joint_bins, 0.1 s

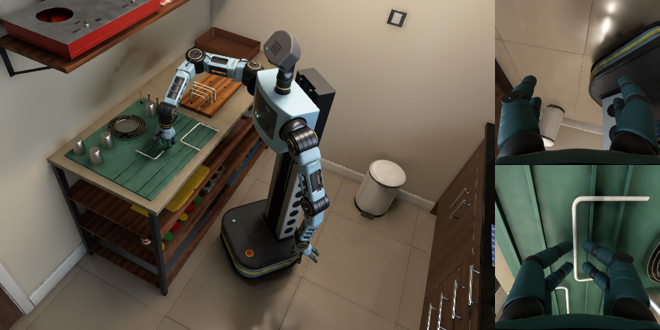R joints 93 46 -110 98 -98 74 -74, 500 -226 893, 8 -11 -99, 62 -77 13, 14, tips 19 -15 131, 19 15 131, -19 15 132, -19 -15 131. L joints -12 32 -76 42 -122 17 -22, -63 328 450, -31 -5 -95, 70 -68 -19, 112, tips 19 66 131, 19 -66 131, -19 -66 131, -19 66 131. Torso joints 716. Base. Camera 754 1070 2128, -34 -61 -72, -91 39 10

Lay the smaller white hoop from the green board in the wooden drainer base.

126 127 128 127 127 127 128 31 128 128 128 128 128 128 128 128 128 128 128 128 128 128 128 128 128 128 128 255 128 128 128 128 128 128 128 128 128 128 128 128 128 128 128 128
